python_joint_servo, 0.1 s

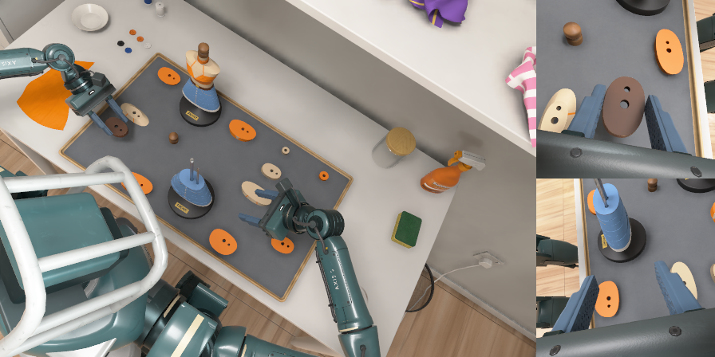R joints 119 76 -114 123 -47 59 -54, 362 -178 194, 0 71 -70, 100 -2 -1, 63. L joints 102 77 -116 108 -46 63 -84, 382 253 87, -8 -70 -71, -99 11 0, 45. Torso joints 327. Base. Camera 60 -212 1074, 40 4 -92, 51 -84 18
right.servo_j([2.076, 1.323, -1.997, 2.139, -0.814, 1.031, -0.938])
right.gripper.move(0.063)
left.servo_j([1.777, 1.345, -2.026, 1.877, -0.795, 1.097, -1.460])
left.gripper.move(0.045)
torso.move(0.327)
base.move(0.000, 0.000, 0.000)

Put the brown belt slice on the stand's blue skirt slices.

left.servo_j([1.841, 1.332, -1.967, 1.969, -0.802, 1.098, -1.294])
left.gripper.move(0.041)
